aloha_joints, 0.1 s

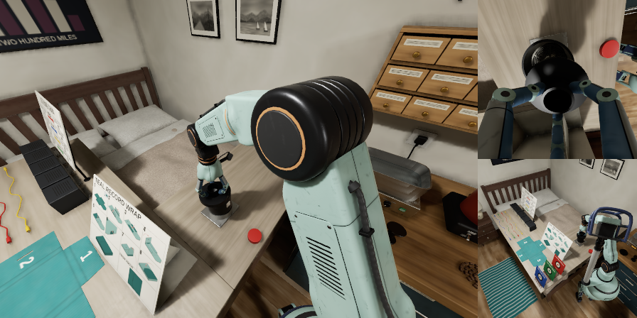R joints -15 22 96 -2 56 -155, 477 128 197, -1 -1 -100, -99 15 1, 43, tips 0 -29 145, 26 15 145, -25 15 145. Torso joints 280. Base. Camera 51 181 719, 70 -26 -66, -35 -94 0
[-0.263, 0.382, 1.670, -0.043, 0.979, -2.704, 0.30, 0.000, -0.029, 0.145, 0.026, 0.015, 0.145, -0.025, 0.015, 0.145, 0.280, 0.000, 0.000, 0.000]

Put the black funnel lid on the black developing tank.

[-0.253, 0.389, 1.658, -0.040, 0.984, -2.715, 0.20, 0.000, -0.005, 0.134, -0.005, -0.005, 0.126, 0.006, -0.003, 0.126, 0.280, 0.000, 0.000, 0.000]
